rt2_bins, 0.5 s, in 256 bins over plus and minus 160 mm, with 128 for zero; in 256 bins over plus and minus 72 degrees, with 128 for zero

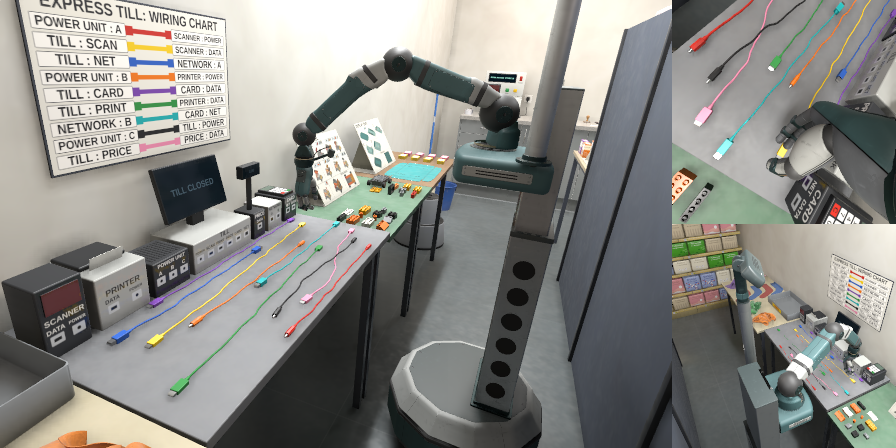R 599 175 898, -3 -61 -80, 2 80 -61, 26, tips 15 26 124, 21 67 125, 4 68 125. Base. Camera -40 1382 1343, 38 -85 -36, -90 -43 5

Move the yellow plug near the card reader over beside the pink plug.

0 178 149 104 128 128 131 186 128 128 128 128 128 128 128 128 128 128 128 128
